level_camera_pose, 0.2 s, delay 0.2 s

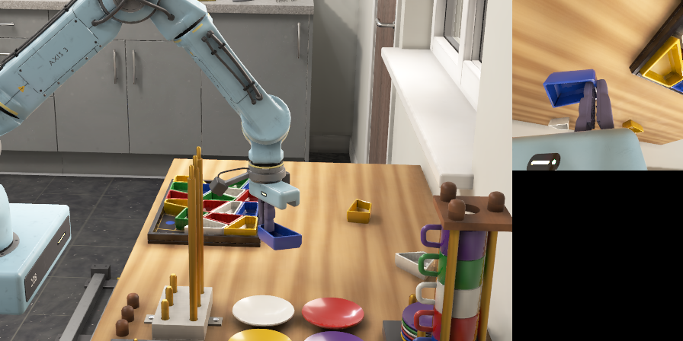R 25 602 1447, 2 100 -1, -55 2 83, 4. Base. Camera 678, 0 33 95, 100 -1 0
R506651612502600499445502583004 B500500500

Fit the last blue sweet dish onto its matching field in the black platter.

R490651622502600501402502521000
